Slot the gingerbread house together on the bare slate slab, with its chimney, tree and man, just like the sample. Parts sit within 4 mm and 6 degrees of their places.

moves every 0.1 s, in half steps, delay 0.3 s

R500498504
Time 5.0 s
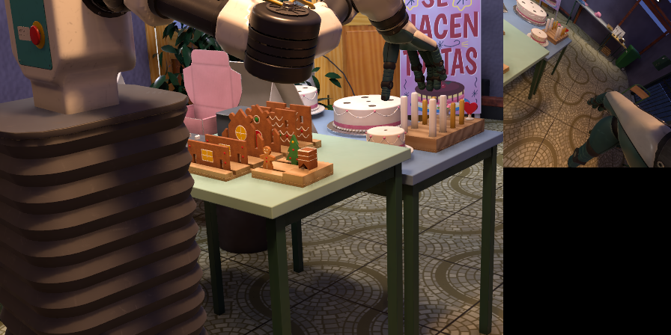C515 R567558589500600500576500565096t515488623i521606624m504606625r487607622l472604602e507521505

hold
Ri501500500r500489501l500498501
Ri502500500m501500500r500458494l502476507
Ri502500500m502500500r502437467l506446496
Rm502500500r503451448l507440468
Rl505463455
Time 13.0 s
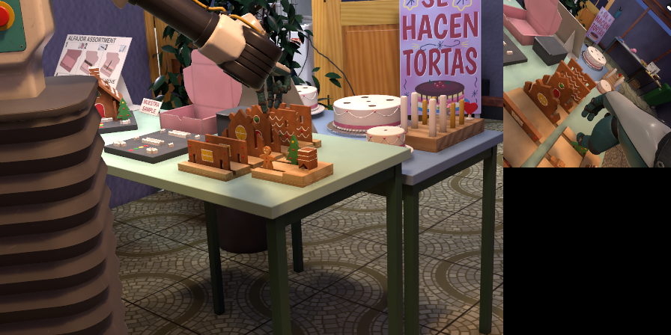C515 R506585695502600502550497586030t515524624i524569625m506570625r490540566l479539560e494538592

R532528475500518500500
R512510488
hold
R498498500
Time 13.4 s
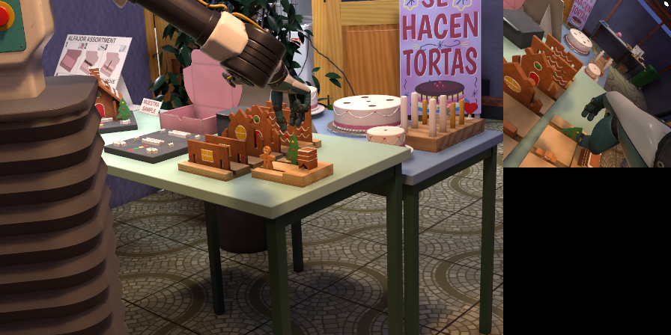C515 R517595687502600503566496575030t515524624i524569625m506570625r490540566l479539560e496537587

hold
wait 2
R500530502t500506500i500495500m500495500
R502560502
R498564502t500505500i500494500m500495500
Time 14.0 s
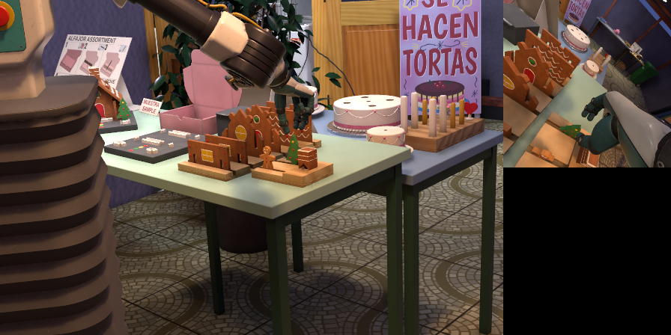C515 R518596686502600502567497574030t515524624i524569625m506570625r490540566l479539560e496537586

R498544502t500504500i500494500m500495500
R498522500t500504500i500494500m500495500
Rt500504500i500494500m500495500
Rt500504500i500494500m500495500
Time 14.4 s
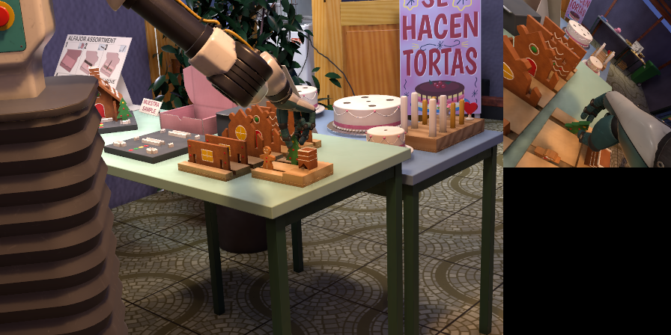C515 R518606687502600502567497574019t515530624i524563626m506564625r490540566l479539560e489545587

Rt500504500i500494500m500495500
Rt500504500i500494500m500495500
R498496500500500498500t499500500i500498500m500494500
Rt501508497i499495498m500497498r500500499l500500499
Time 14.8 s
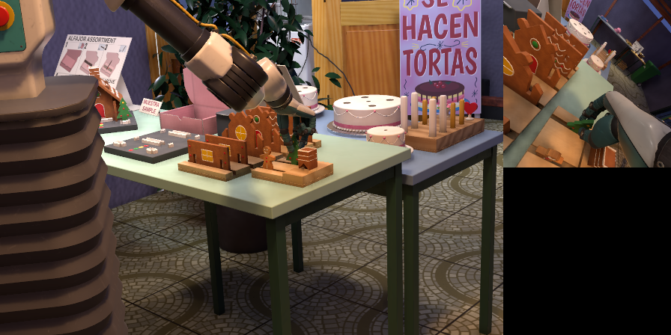C515 R519608687502600502567497574007t515535624i524556626m506558626r490540566l479539560e487547588

Rt502517494i498492496m499495496r500500497l500500497
Rt503524490i497490495m499493494l501500497
Rt502522491m499491495r500500497
Ri497489495r500500497l501501497
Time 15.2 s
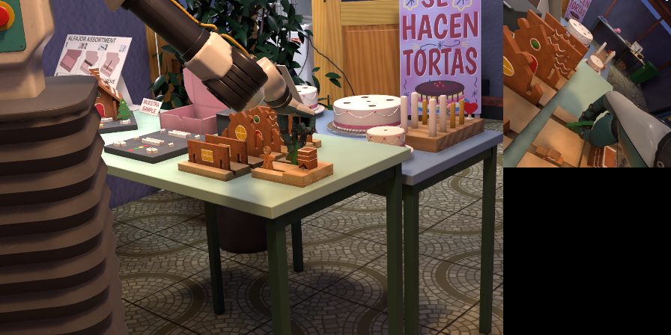C515 R519608687503600503567496574004t515535625i524553626m506555626r490540566l479539559e487547588

Rt502520493i497488495r500500497
Rl501499498
hold
Rt503520492
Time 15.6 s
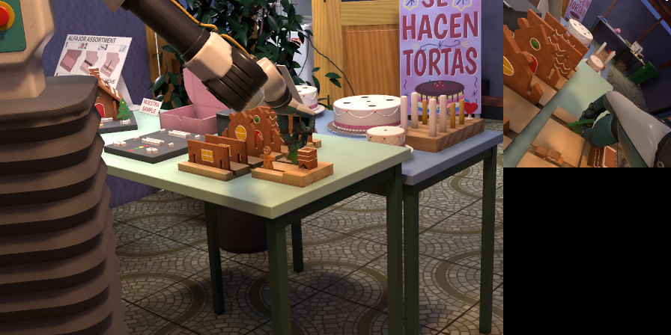C515 R519608687503600503567496574002t515537624i523554626m506555625r490540562l479540555e487547588

hold
hold
hold
hold
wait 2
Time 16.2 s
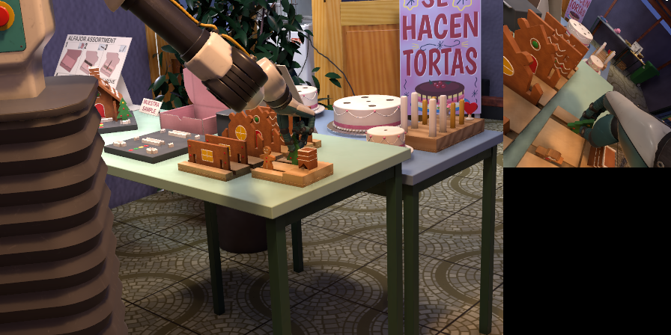C515 R519608687503600503567496574002t515537624i522554626m506555625r491540560l480539554e487547588

hold
R498486500
R498476500
R498466500
R498462500
R498472500
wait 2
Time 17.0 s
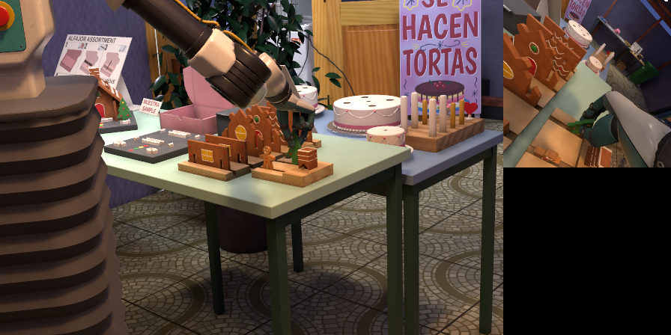C515 R519605687503600503567496574002t515537624i522554626m506555625r491540560l480539554e489545587

hold
R464480517500502500500
R429464535
R409456547502502502500
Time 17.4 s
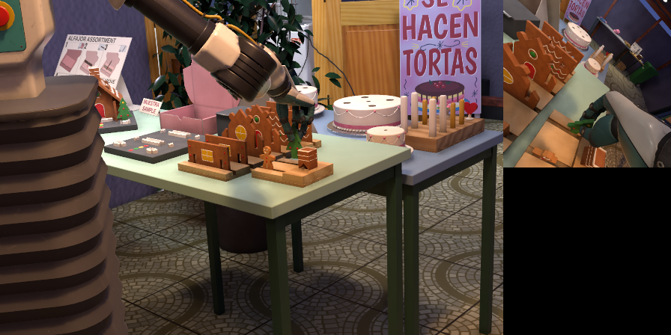C515 R519602687503600503567496574002t515537624i522554626m506555625r491540560l480539554e491543587

R409458547
R411458547500502502500
R413458545
R413458545500502500500
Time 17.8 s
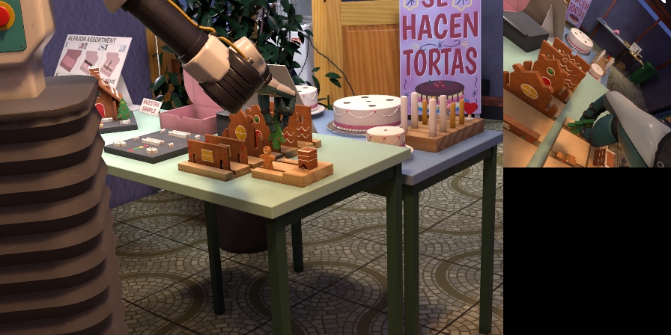C515 R505595694502600503568496573002t515537624i522554626m506555625r491540560l480539554e485549591

R411460545500502500500
R409462547500502502500
R409468547500502502500
R409480545
